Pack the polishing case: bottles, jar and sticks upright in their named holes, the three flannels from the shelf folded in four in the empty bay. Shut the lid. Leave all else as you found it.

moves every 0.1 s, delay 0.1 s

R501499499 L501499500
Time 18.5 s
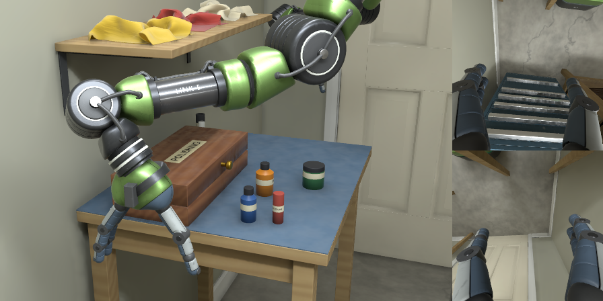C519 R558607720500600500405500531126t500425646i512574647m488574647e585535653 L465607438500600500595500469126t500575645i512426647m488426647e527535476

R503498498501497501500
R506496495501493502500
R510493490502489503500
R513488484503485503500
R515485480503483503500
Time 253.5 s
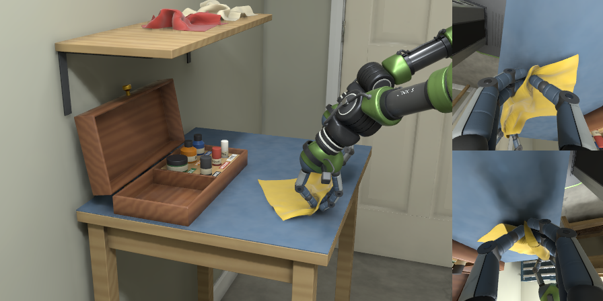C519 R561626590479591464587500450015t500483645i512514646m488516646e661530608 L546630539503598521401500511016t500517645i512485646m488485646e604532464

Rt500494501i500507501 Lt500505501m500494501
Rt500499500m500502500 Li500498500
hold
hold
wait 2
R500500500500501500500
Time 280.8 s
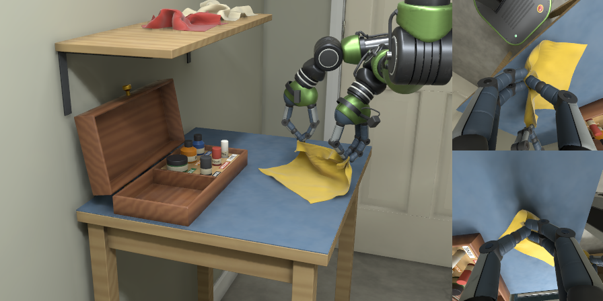C519 R546618617503600496593496464000t500496641i512505644m488506645e643537599 L570618579495600507409498459000t500505641i512492645m488493644e580542499

R506506503 L506506502
hold
hold
hold
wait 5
R497499497500499500500 L497499496
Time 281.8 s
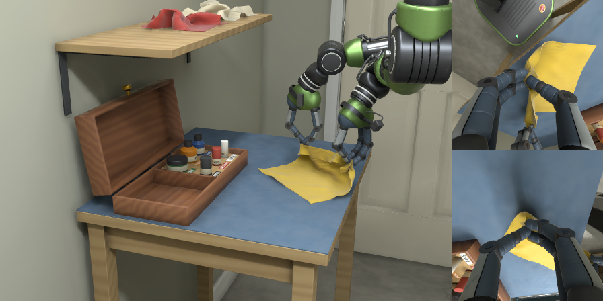C519 R548619618503600496593496463000t500496641i512505644m488506645e643537598 L571619580495600507409499459000t500505641i512492645m488493644e581542501

R495499494500498500500 L494499493501498500500
R492498491500497500500 L489499490501496499500
R490498489500496501500 L486499488501495499500
R488499488500495501500 L485499487500495499500
R488500488500495501500 L484499487500494500500
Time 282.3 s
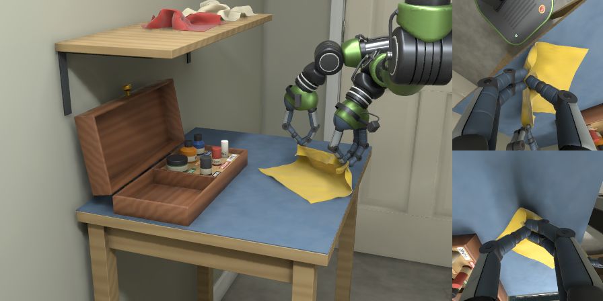C519 R544619614503600496594496467000t500496641i512505644m488506645e641538600 L567619576496600508411500455000t500505641i512492645m488493644e580542497

R487502488500494500500 L484500487500494500500
R487503489500495500500 L484502488501494500500
R487504490500495500500 L485503488501495500500
R487505491499495501500 L485505489500495500500
R488506491499495501500 L485506489500495500500
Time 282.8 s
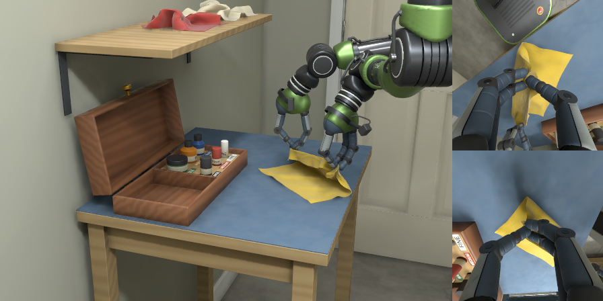C519 R539621610503600496597496475000t500497641i512505644m488506645e637539602 L560620571496600508415501447000t500505641i512492645m488493644e581542493

R488506492500495501500 L485507490500495500500
R488506493500495500500 L486508491500495500500
R489506494500496500500 L487507492500495500500
R491506495500497500500 L489506494500496500500
R493505496500498500500 L492505495501497500500
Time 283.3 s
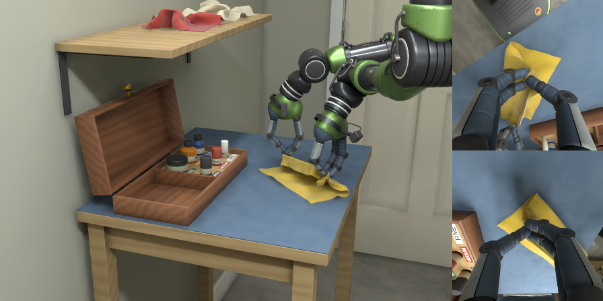C519 R533624607503600496598497482000t500497641i512505644m488506645e631540603 L554623568496600508419501441000t500505641i512492645m488493644e581542492

L496503497
hold
L500500499
hold
hold
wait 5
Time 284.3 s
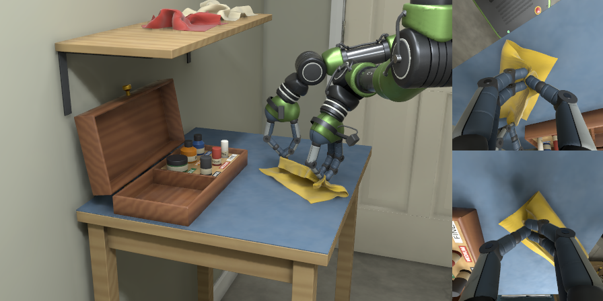C519 R532624607503600496598497482000t500497641i512505644m488506645e630541603 L552624567496600508420502440000t500505641i512492645m488493644e581542492

R503501500 L503501500
R505503501 L505503501
R507505503 L507505503
R508506503 L508506503
R507508503 L507508503
R506510502 L506510502
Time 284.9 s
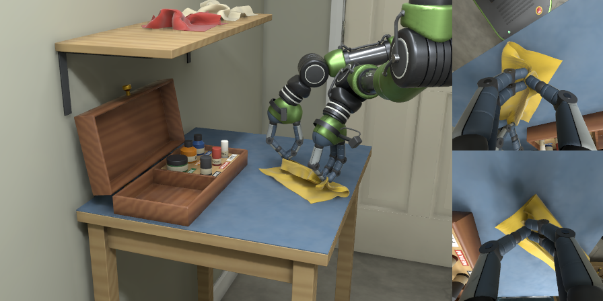C519 R535627608503600496598496482000t500497641i512505644m488506645e631540603 L555627568496600508420502440000t500505641i512492645m488493644e581542494

R503511501 L503512500
R501512500 L500512499
R497510498 L497510498
R494508497 L494508497
R492505496 L493506496
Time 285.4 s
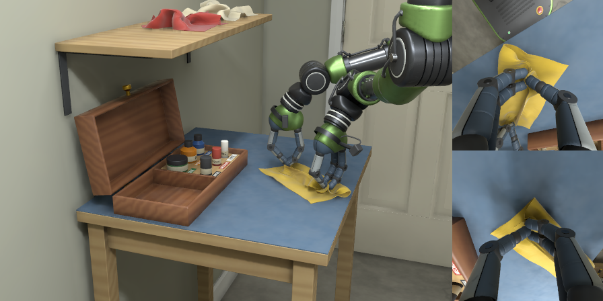C519 R534631608503600496598497482000t500497641i512505644m488506645e629541603 L554631568496600508420502440000t500505641i512492645m488493644e581542495

R492504495 L492504495
R493502495 L493503495
R494501496 L494502496
R497501498 L497502497
hold
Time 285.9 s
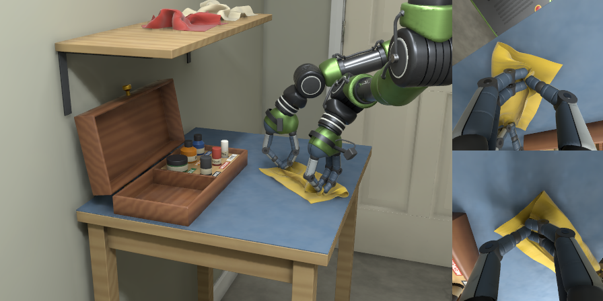C519 R531633606503600496598496482000t500497641i512505644m488506645e626541603 L551633566496600508420502440000t500505641i512492645m488493644e581542495

hold
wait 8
R499500500t500516490i500487493m500485492 L500500499t500484491i500515493m500515494
Rt500505497i500497498m500495497 L499500498t500495497i500505497m500504498
R497500499t500486503i500514502m500512501 L498500497t500513503i500490501m500489502
R497499499t500477504i500523503m500519502 L498500496t500523504i500481502m500480502
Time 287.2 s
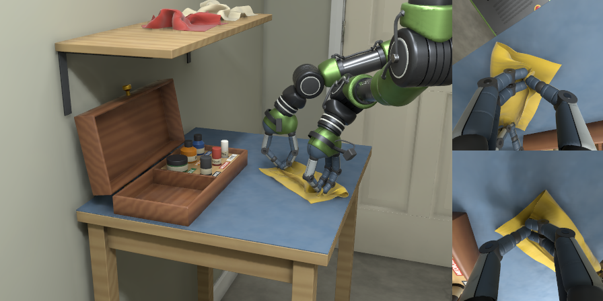C519 R531633606503600496598496482000t500496641i512505644m488507645e625541603 L551633566496600508420502440000t500506641i512491645m488492644e581542494

R496499499t500473504i500524503m500522502 L498499497t500525504i500480502m500478502
R496499499t500484502i500518501m500514501 L498499497t500515502i500487501m500487501
R496499499t500494500i500506500m500506500 L498499497t500505500i500495500
R497499499 L498499497i500499500m500499500
Ri500498500 L498499497t500499500
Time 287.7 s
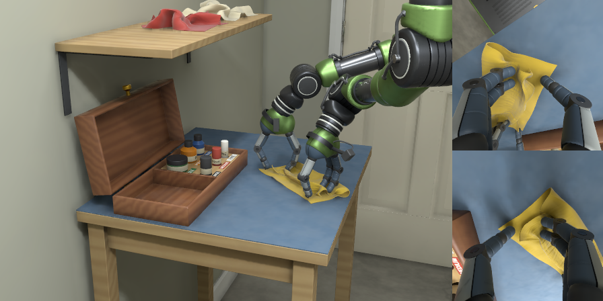C519 R529633606503600496598497482041t500470645i512530646m488528646e624541603 L550633565496600508420502440041t500530645i512472646m488472646e581542493

R499500499t500502500m500498500
Rt500505499i500496499m500496499
Rt500508498i500495499m500494499
R500499500t500506499
Rt500502500i500498500
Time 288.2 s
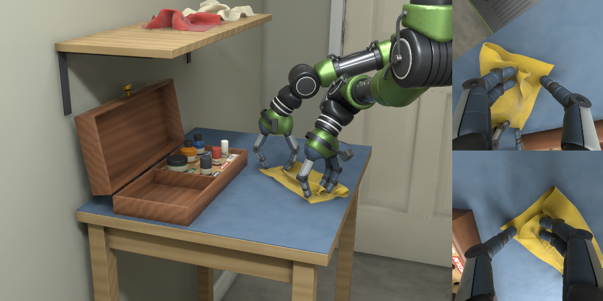C519 R528633606503600496598497482031t500477644i512525646m488524646e623541603 L549633564496600508420502440040t500529645i512472646m488472646e581542493

Rt500494502i500503501m500505501
Rt500493502
hold
R501496499 L500496499
R500491499t500499500 L500491499
